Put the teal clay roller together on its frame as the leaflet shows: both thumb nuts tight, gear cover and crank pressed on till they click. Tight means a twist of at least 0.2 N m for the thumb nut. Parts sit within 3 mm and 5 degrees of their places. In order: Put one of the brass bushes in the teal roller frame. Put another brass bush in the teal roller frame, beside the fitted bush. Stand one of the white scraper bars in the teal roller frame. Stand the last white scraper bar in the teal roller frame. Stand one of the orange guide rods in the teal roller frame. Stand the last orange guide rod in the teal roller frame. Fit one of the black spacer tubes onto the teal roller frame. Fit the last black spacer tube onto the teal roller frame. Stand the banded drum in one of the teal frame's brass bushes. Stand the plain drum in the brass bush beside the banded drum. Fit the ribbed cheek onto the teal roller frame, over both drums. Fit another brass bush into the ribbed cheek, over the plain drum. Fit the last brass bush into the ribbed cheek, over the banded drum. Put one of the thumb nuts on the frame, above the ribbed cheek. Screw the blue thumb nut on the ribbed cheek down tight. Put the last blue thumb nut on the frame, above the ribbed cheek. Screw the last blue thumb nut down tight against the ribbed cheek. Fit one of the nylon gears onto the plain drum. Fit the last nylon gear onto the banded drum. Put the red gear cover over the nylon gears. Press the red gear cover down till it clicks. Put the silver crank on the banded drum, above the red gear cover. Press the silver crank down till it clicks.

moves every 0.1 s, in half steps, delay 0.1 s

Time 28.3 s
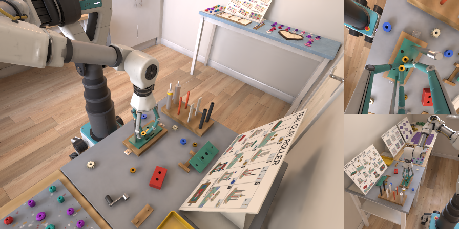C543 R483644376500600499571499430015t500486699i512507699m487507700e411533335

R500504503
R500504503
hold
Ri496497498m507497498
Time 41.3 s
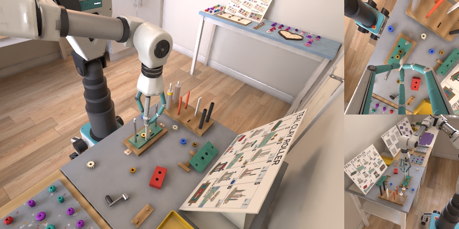C543 R488622373497600501578503437006t500488700i507505699m493505700e409524338

Rt500497500i503501500m497501500
Rt500495500i507503500m493503500
Rt500497499
hold
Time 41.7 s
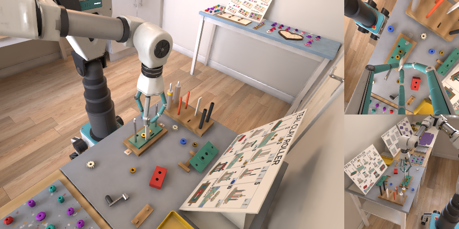C543 R488622373497600501578503437018t500483700i513507699m487507700e409524338

hold
R500484503
R500460503
R510438510e497470510
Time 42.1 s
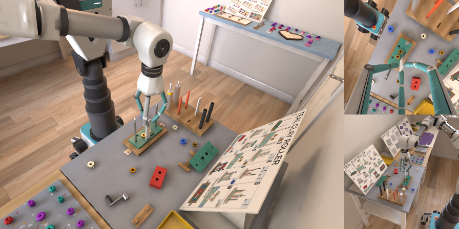C543 R488620373497600501578503437020t500483699i514508699m486508700e409523338

R527428524e518464520
R553436546e549466529
R578456566498500499500e579476539
R595476577e597488545
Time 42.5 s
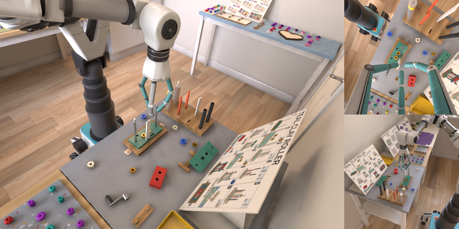C543 R496609378497600501578503437020t500483699i514508699m486508700e416517343

R602490583e606496553
R604502585500500497500e607502559
R604508585
R603514586
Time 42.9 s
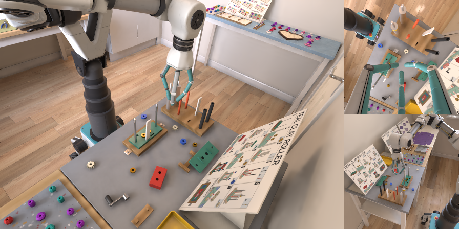C543 R514609392497600501578502437020t500483699i514508699m486508700e435517353

R601518585498500496500
R600526584e591528572
R599530581499502494500e592532577
R584532571e577536567
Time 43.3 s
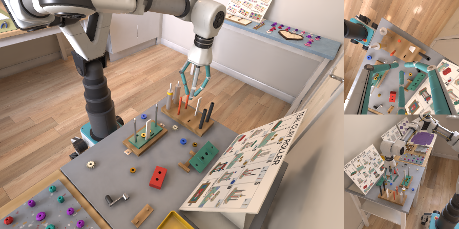C543 R532613406499600500577501437020t500483699i514508699m486508700e452521366

R562530553e555534550
R536524532500500497500e531526528
R517512514e516510515
Re505504504
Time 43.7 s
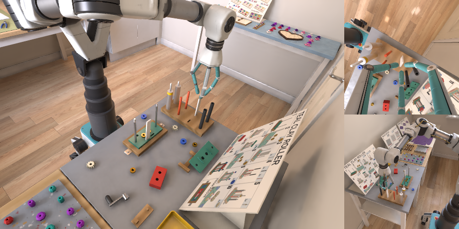C543 R540618413500600500577500436020t500483699i514508699m486508700e460525373

hold
hold
hold
hold
hold
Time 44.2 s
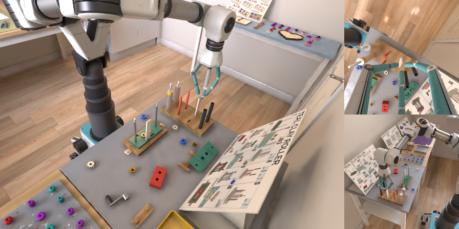C543 R540618413500600500577500436020t500483699i514508699m486508700e460525373

R497516503
R497530503
R497538503
R497530503498498499500
R499518504
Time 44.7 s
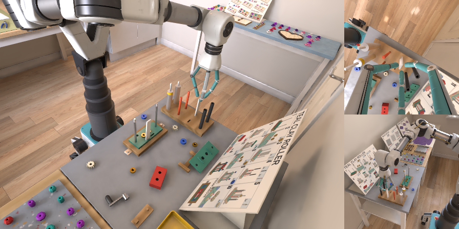C543 R540623413500600500577500436020t500483699i514508699m486508700e460528372

hold
hold
hold
hold
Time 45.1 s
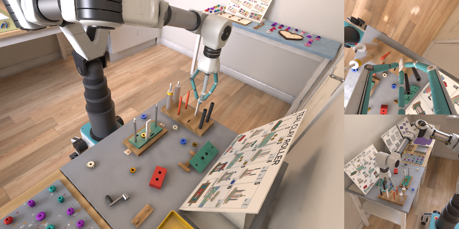C543 R540624413501600499578499437019t500484699i514508699m486508700e460529372

Rt500504500i496498500m506497499
hold
Rt500504500i496498500m505497500
Rt500504500i496498500m504498500
Rt500504500i496498500m504498500
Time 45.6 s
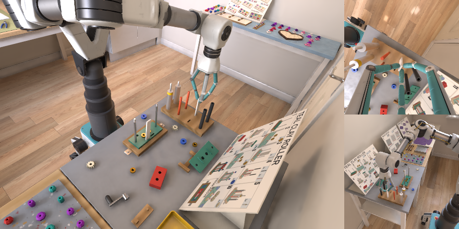C543 R540624413501600499578499437007t500489699i509505700m492505700e460529372

Rt500499500i496497500m501500500
Rt500499500i495497500
Ri495497500
Rt500503499i497498498m504497498
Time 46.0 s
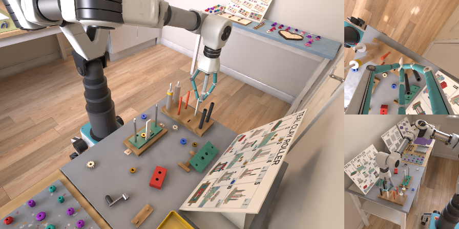C543 R540624413501600500578499437005t500487700i505504700m493505700e460529372

Rt500507498i494496496m508495497
R499490502
R499476502t500505498
R500458503
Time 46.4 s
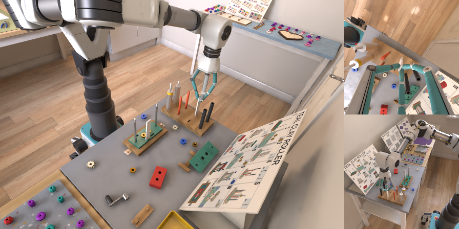C543 R540623413501600499578499437002t500489699i505503699m495504699e460528372

R500446503
R494446492e490472500
R479456475
R461470453
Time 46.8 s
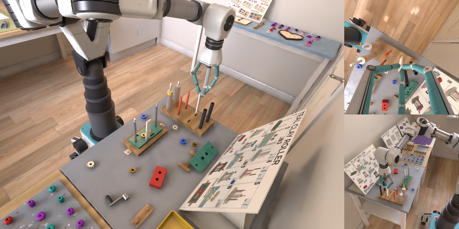C543 R539615411501600499578499437002t500489699i505503699m495504699e458523371

R443482428
R429490414500502503500e427488428
R415494411e418488426
R408496417t500505499e412488428
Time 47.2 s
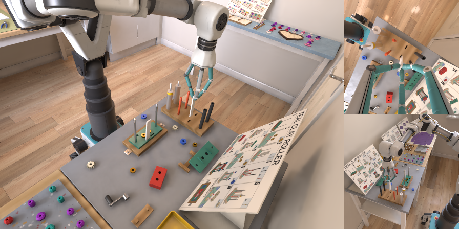C543 R528613397500600500577499437002t500489699i505503699m495504699e446520360

R401498425e405490430
R395500435e401492435
R390502444e396496438
R390506452e398500445
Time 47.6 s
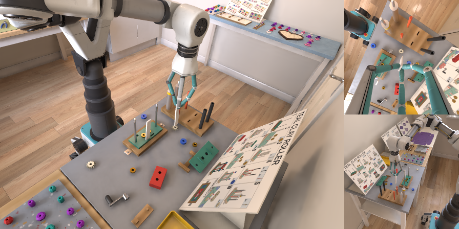C543 R510613385500600500577499436002t500489699i505503699m495504699e428518348

R392510461e400502452
R412514472
R440520485
R469518493
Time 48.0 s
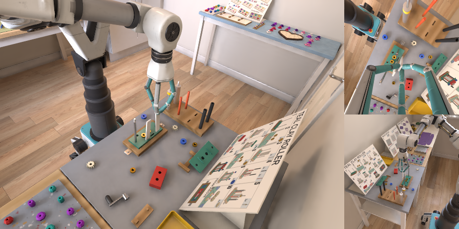C543 R494615379500600500577499436002t500489699i505503699m495504699e414519341

hold
hold
hold
hold
R502502501500502503500
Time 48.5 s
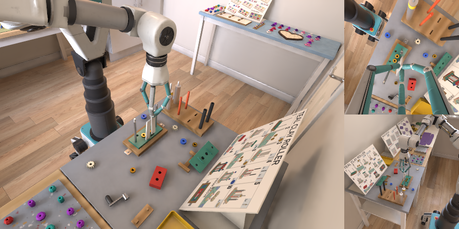C543 R493617378500600500577500436002t500489699i505503699m495504699e413520341

R502504501499504504500
R503506500499504507500
hold
R502502501499502504500
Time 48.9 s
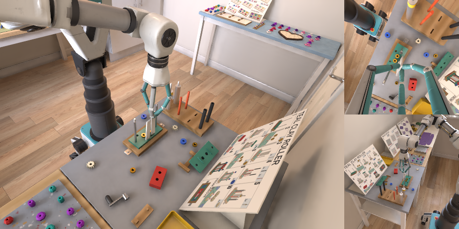C543 R493618378496600500576502435002t500489699i505503699m495504699e415520341

hold
hold
hold
hold
